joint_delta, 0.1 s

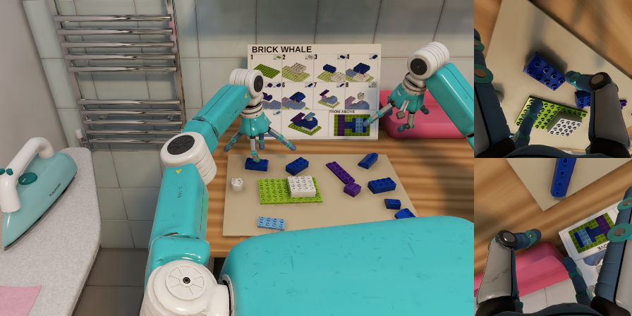R joints 75 49 -23 82 58 -113 23, 603 -322 136, 35 -2 -94, 93 13 34, 46, tips 0 -29 124, 96 0 109, 0 30 123, -93 0 112. L joints 98 20 -56 40 -93 97 19, 608 61 63, -3 -17 -99, 93 -36 4, 46, tips 0 29 123, 96 0 108, 0 -30 123, -96 0 108. Torso joints 301. Base. Camera -261 229 667, 81 -10 -58, -13 -99 -1

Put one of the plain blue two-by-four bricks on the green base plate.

R500499500500500500500500t500500500i501500499m500500500r496500497 L513480499439505510487501t500499500i500500500m500500500r501500501 B500500500
